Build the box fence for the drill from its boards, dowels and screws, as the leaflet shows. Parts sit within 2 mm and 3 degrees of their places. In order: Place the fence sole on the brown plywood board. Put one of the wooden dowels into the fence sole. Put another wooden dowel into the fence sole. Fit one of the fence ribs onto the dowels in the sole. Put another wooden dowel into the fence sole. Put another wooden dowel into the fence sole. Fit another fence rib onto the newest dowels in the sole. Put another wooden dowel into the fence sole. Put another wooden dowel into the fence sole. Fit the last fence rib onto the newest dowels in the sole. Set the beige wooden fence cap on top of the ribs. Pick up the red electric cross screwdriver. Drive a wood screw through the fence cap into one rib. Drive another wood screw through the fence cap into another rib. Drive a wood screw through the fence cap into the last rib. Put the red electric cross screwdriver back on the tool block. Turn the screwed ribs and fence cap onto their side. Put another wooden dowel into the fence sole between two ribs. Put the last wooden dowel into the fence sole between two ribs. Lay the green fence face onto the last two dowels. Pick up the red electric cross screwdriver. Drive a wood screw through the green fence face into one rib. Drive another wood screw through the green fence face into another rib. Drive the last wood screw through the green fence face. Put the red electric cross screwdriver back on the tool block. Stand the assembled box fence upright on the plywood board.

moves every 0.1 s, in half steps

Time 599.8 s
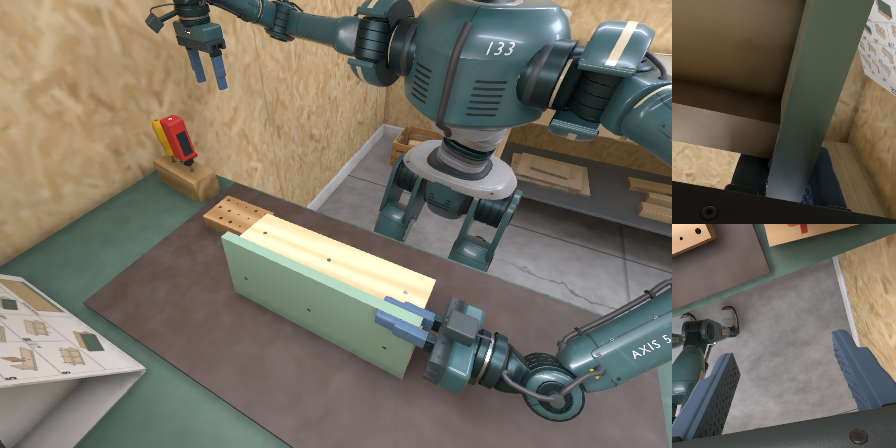C545 R421575451499600499419500559070e460554507 L511605315413500550451493413018e616561308

L492506481509500494500
L495502484506500495500
L498498489504500498500
L499496492
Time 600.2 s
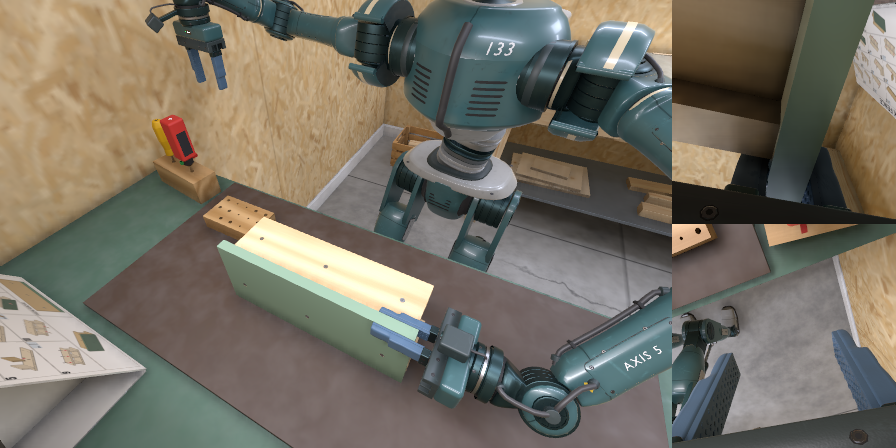C545 R421575451499600499419500559070e460554507 L509607312413500550450501413018e613563308

hold
hold
hold
L500496500500500500500
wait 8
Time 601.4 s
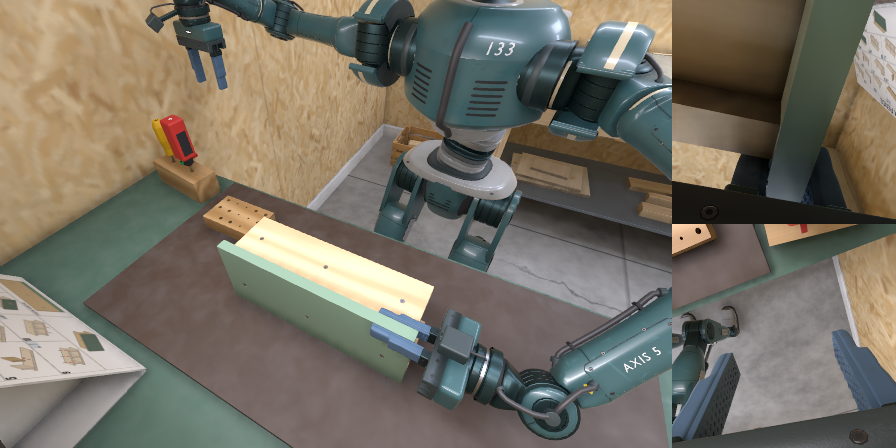C545 R421575451499600499419500559070e460554507 L509607312414499550450501414018e613563308

L500500500500500500532
hold
hold
hold
